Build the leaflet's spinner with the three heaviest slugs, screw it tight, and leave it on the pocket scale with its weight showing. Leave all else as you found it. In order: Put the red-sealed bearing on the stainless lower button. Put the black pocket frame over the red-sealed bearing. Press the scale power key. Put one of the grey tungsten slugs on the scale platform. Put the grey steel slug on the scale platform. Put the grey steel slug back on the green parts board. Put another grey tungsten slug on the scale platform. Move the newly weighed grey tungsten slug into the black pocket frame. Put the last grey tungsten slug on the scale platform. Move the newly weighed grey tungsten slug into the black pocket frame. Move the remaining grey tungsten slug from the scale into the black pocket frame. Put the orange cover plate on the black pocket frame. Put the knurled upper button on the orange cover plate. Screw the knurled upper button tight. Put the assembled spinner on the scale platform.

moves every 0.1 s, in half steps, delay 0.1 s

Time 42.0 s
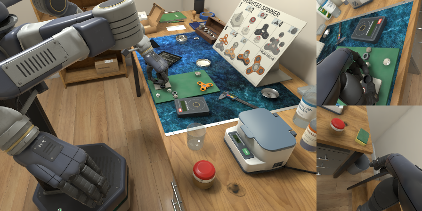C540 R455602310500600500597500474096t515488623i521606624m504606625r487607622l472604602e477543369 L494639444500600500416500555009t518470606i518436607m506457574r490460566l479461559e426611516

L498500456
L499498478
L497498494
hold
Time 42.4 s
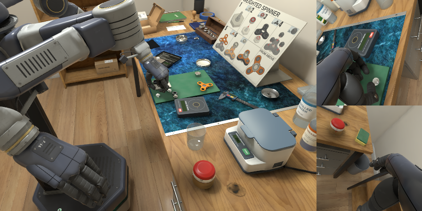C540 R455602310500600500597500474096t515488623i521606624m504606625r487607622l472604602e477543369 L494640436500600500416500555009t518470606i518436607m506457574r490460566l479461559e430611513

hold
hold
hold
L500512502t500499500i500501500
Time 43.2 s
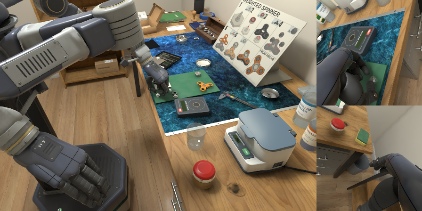C540 R455602310500600500597500474096t515488623i521606624m504606625r487607622l472604602e477543369 L494644436500600500416500555006t518468606i518438607m506456573r490459565l478460559e427613512

L498508500t500498499i501503499m500500499r500500499l501500499
L498504502t500502501i500499501m500500501r500500501l501500501
Lt500501501i500499501
hold
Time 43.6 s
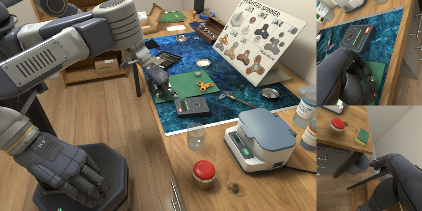C540 R455602310500600500597500474096t515488623i521606624m504606625r487607622l472604602e477543369 L494646436500600500416500555006t518468606i518438608m506457574r490460566l479461559e427613512

Lt500496500i500504500
Li500505500
Lt499496500i500505500
Lt500498500i501505500
Lt500501499i500502499
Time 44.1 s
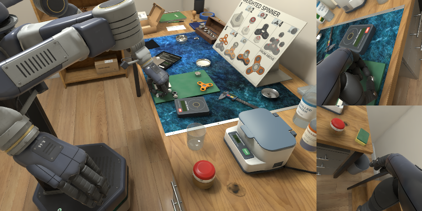C540 R455602310500600500597500474096t515488623i521606624m504606625r487607622l472604602e477543369 L494646436500600500416500555001t518465607i518442608m506457574r490460566l479461559e427613512

L498500500t501498498i501503498m500500497r500500497l500500498
hold
Lt500495498i500503498m500500497r500500497l500500497
Lm500500497r500500497
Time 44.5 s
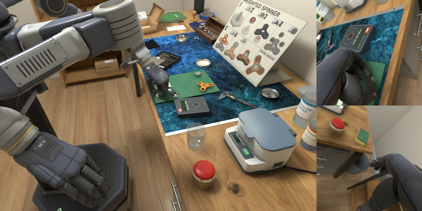C540 R455602310500600500597500474096t515488623i521606624m504606625r487607622l472604602e477543369 L494646436500600500416500555001t518466606i519443608m506457571r490460564l479461557e427613512

Lm500500497r500500497l501499498
Li501504498m500500497r500500497l501499498
hold
L498494500m500500497r500499498l500500498
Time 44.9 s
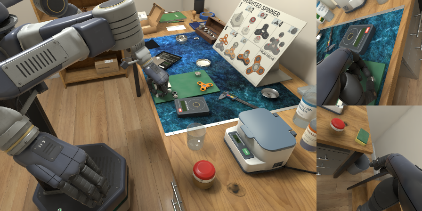C540 R455602310500600500597500474096t515488623i521606624m504606625r487607622l472604602e477543369 L494646436500600500416500555001t518466606i518442608m507457568r490460560l479460555e427613512

L498488500t501497498m500499498l500499498
L498482500
L498476502r500499499
L496474515500494500500t500496498i500503499
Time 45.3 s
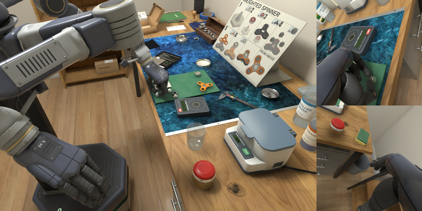C540 R455602310500600500597500474096t515488623i521606624m504606625r487607622l472604602e477543369 L494643436500600500416500555002t518466606i519443608m507456565r490459559l479459553e428612513

L494476533500488500500
L490482560500486500500e469498524
L485488581500486500500e450500535
L483494593500488500500e436504535
